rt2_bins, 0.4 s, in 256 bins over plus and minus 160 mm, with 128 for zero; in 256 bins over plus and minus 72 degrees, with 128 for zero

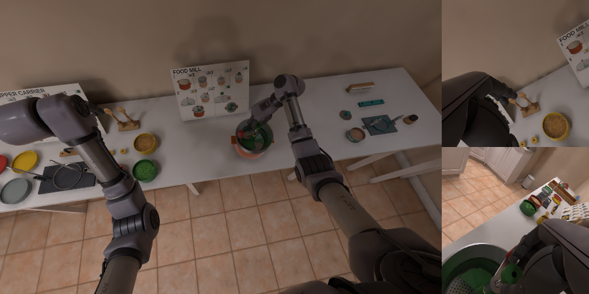R 548 -327 230, 0 1 -100, 1 100 1, 25, tips 15 26 125, 22 66 126, 5 66 126, -12 43 56, -28 40 51. L 601 236 462, 0 0 -100, -100 0 0, 96, tips 15 12 123, 26 -105 124, 5 -106 125, -16 -106 122, -40 -102 103. Base. Camera 215 -20 930, 38 -14 -92, -35 -94 0

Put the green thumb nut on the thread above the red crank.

0 128 128 126 128 128 129 229 128 128 128 128 128 128 128 128 128 128 128 128 128 128 128 128 128 128 128 128 128 0 128 128 128 128 128 128 128 128 128 128 128 128 128 128 128 128 128 128
